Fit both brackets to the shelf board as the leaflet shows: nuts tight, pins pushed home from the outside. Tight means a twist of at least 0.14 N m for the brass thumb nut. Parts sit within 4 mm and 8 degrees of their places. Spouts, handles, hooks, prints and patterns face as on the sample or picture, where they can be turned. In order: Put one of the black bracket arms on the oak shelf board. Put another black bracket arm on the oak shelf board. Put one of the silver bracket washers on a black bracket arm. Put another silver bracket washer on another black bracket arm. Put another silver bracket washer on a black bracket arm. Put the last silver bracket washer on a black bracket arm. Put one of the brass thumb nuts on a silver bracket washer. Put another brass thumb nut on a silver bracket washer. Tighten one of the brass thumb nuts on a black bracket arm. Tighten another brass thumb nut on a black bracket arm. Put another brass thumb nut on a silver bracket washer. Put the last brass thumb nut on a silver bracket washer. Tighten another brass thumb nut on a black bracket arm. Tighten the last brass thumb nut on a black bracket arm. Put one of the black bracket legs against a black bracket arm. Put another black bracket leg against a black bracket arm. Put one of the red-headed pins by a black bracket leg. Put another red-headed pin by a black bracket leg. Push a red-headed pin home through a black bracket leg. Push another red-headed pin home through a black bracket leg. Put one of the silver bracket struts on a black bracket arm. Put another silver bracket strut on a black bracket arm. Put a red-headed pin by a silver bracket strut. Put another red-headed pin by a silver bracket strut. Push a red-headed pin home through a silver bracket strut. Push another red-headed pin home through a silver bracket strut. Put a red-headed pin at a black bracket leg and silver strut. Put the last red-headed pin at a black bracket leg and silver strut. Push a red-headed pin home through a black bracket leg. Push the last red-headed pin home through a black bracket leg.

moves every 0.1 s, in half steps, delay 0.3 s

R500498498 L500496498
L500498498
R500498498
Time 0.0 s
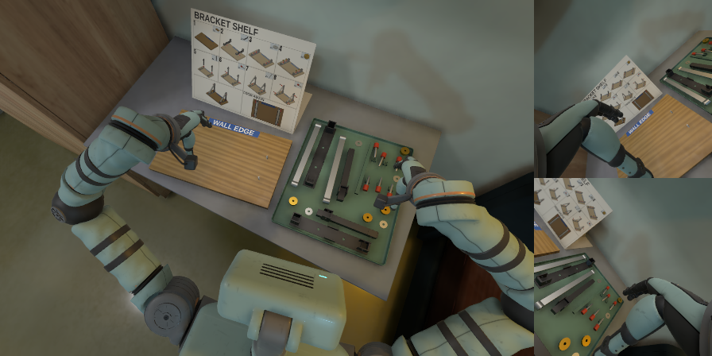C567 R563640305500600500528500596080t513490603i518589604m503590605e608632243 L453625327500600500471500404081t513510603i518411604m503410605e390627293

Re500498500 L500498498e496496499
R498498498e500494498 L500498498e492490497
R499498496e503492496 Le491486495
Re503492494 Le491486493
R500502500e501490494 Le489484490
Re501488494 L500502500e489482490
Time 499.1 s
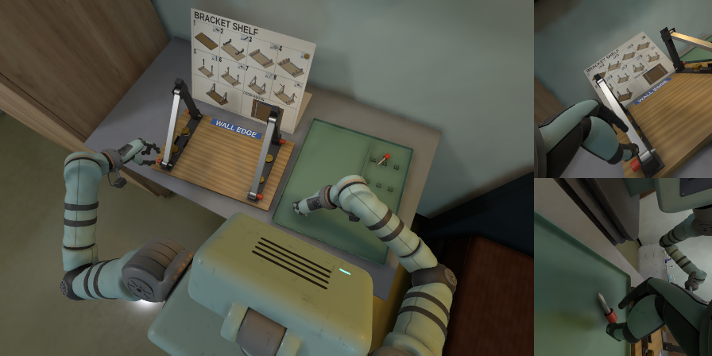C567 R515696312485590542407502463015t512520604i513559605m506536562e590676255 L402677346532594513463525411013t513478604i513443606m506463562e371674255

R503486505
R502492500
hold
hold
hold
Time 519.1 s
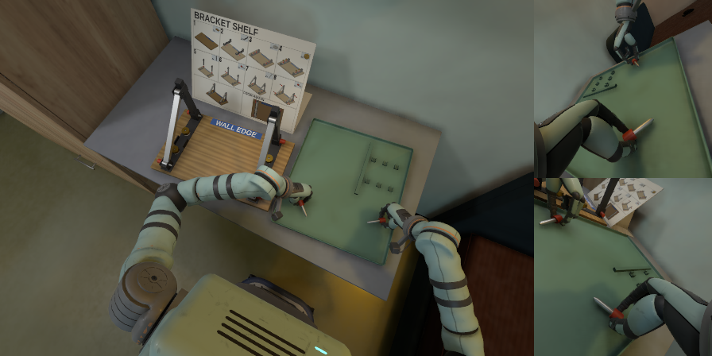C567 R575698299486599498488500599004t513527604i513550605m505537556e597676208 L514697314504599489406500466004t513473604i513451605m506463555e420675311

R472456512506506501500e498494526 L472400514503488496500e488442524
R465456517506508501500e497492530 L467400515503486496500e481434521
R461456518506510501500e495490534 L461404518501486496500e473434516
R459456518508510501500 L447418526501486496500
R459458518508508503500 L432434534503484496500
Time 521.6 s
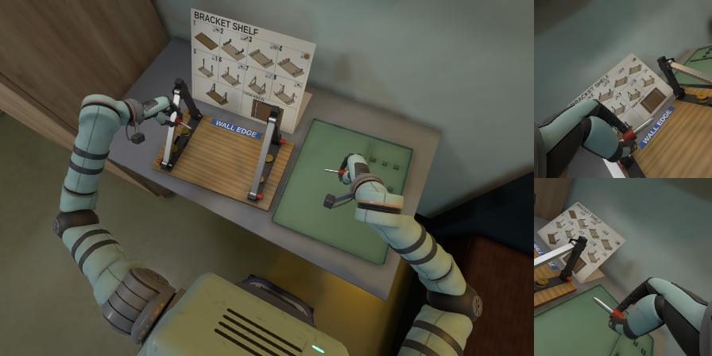C567 R537653320485596524521480596004t513527604i513550605m505538553e588655245 L426653363527596507445522420004t513473604i513451605m506462552e369656289

L501496496
hold
hold
hold
R503496496 L503496496
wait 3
R501498496 L501496496 B504500500
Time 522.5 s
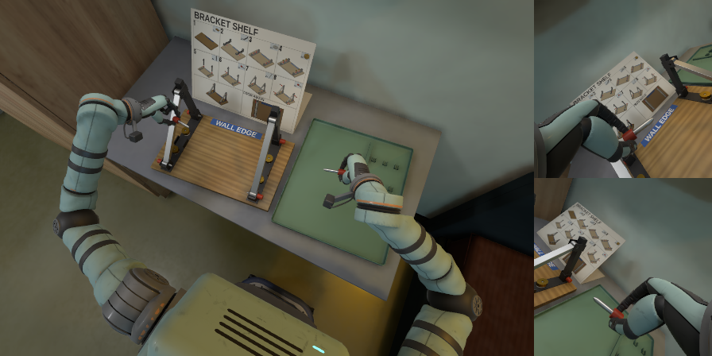C567 R538653320485596524521480596004t513527604i513550605m505538553e588655245 L425653364527596508445522419004t513473604i513451605m506462552e370656289

B516500500
B530500500
B540500500
B543500500
B537500500
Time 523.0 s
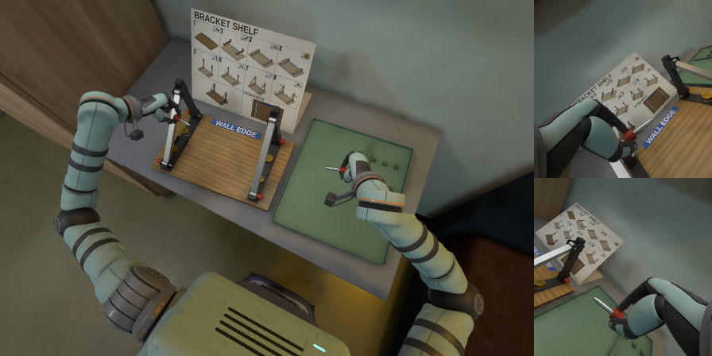C567 R539652322485596524520479596004t513527604i513550605m505538553e589655247 L426652366527596508445523419004t513473604i513451605m506462552e371656291

B523500500
hold
hold
hold
hold
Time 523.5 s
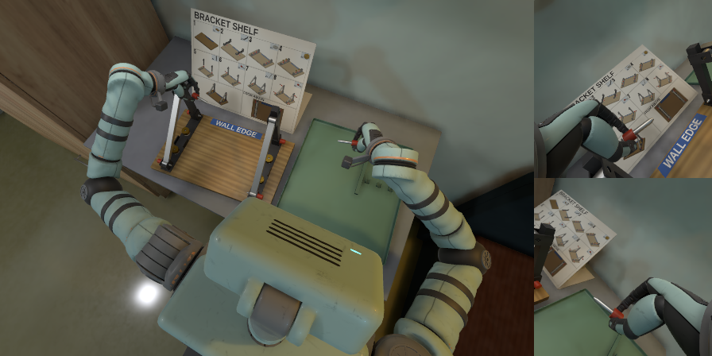C567 R549654341484596523521480596004t513527604i513550605m505538553e598655264 L436654385526596507445521419004t513473604i513451605m506462552e379656308

hold
hold
hold
R499492492
hold
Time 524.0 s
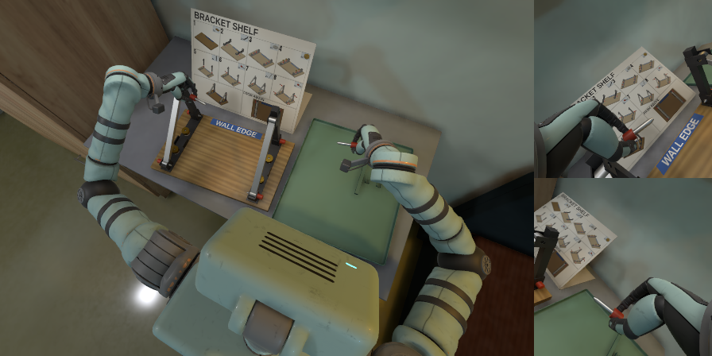C567 R548653339484596523521480596004t513527604i513550605m505538553e598655264 L435654383527596507445522419004t513473604i513451605m506462552e380656308

hold
R489498504 L498466500500498500500
R476498510502502500500 L494432501500498498500
R463496515504504503500 L492408501500496498500
R455496517504504503500 L490398500500496498500
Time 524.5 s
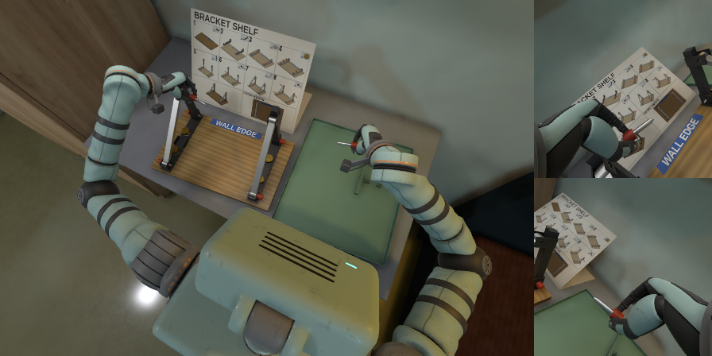C567 R548653339485596524521480596004t513527604i513550605m505538553e598655264 L435652383527596508446522419004t513473604i513451605m506462552e380656308

R452496521504506503500 L483394503501494496500
R452496523504506503500 L474398510501494496500e506428511
R450498523504504503500 L454414521501494496500e510440514
R448498522504504503500 L435434530501494496500
R448498522504506503500 L419462538501494496500
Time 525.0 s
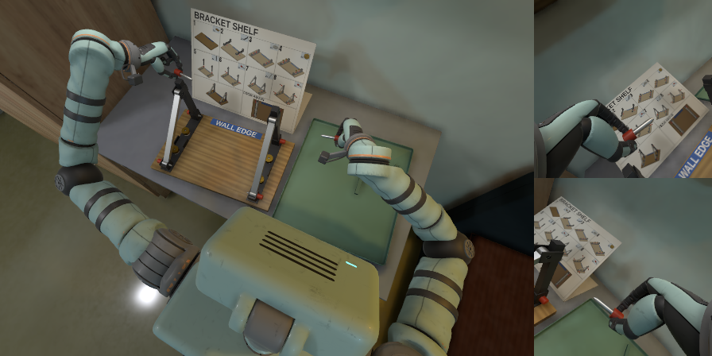C567 R536653345484595527525478594004t513527604i513550605m505538553e591654271 L431627385529595509449523417004t513473604i513451605m506462552e379638311

R448496522504506503500 L413488541501492496500
R450496523504504503500 L428518533500492498500
R450496521504504503500 L452546521500494498500
R455498517504504503500 L474576510500494498500
R461500516504504501500 L485594504500494498500
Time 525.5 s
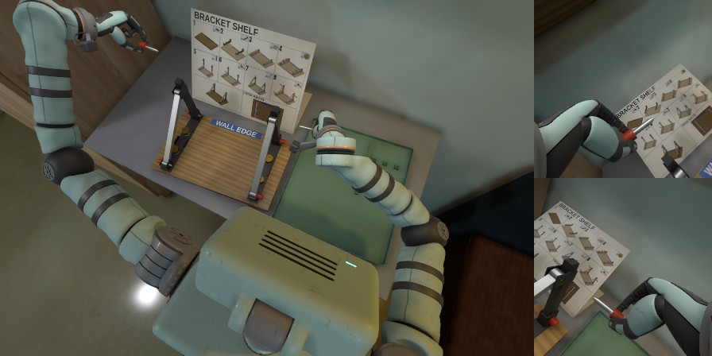C567 R522653352483594530530476592004t513527604i513550605m505538553e579652279 L411616395533594510455525414004t513473604i513451605m506462552e381625314

R470506512504502501500 L490602500500494498500
R481510505e489492506 L492600499500496498500
R490512502502502502500e501488504 L494590499498496498500
R496512499e504490503 L496576497
R498510498e500496500 L503556496500498500500
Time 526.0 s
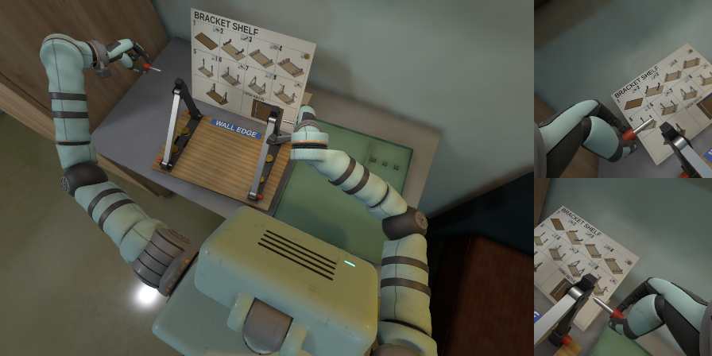C567 R511655357483593532533474591004t513527604i513550605m505538553e568651284 L405640398534593512461526412004t513473604i513451605m506462552e379642312

R498504498 L507536495
L505520495
L503508494
R501498496
hold
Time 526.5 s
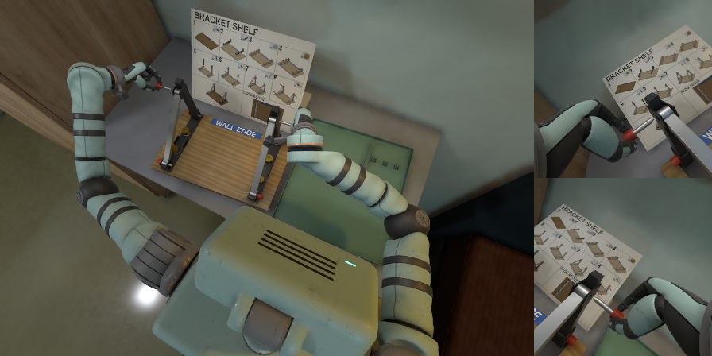C567 R509658358483593533534474590004t513527604i513550605m505538553e569649284 L405657398535593512463526411004t513473604i513451605m506462552e379656308

hold
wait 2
R496498499500498498500t502517494i503482492 L509496497500500498500t503481493i504519492
R491500503499496496500t502520492i504479490 L515498496t503479492i504521490
R490498502t502521492i504478490 L515498494
R490496502500498500500 L513498492t503479492
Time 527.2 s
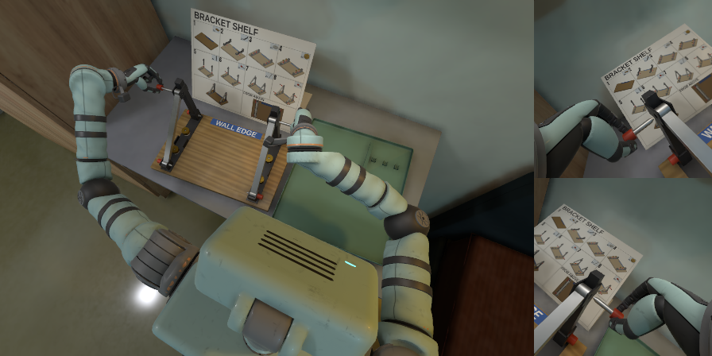C567 R509658358483593533534474590004t513527604i513550605m505538553e569650284 L405658398535593512463526411004t513473604i513451605m506462552e379657308

R490496500 L511496492
R490496500 L511496492
R492496499 L511496492
R492496499
R494496497 L503494494
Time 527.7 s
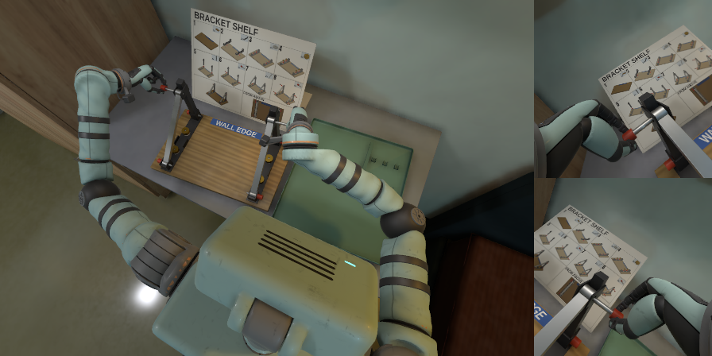C567 R506658359484593532531474591004t513527604i514549605m505538553e566649285 L408659397536593512463526411004t513473604i514452605m506462552e380658307

Rt504521492
hold
hold
hold
R494498497 L505496495
